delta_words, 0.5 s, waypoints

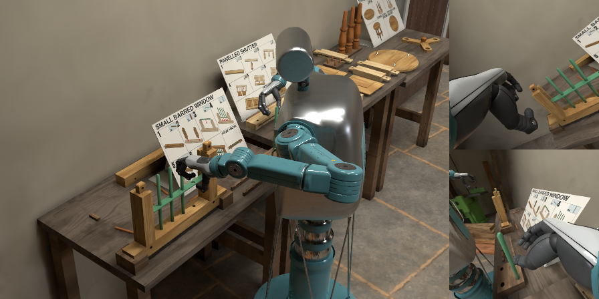R 199 1178 2227, 19 64 -74, -97 0 -25, 24, tips 15 27 125, 24 66 125, 6 67 125. L -105 1035 1506, -37 91 20, 80 42 -43, 28, tips 16 -17 107, 16 -77 107, 6 -44 74. Base. Camera 1387, 0 52 85, 100 0 0

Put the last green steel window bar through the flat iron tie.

R right 10 down 31 near 36 tipaway 0 open 1t500500500i500500500m500500500 L right 0t500500500i500500500m500500499 B500500500
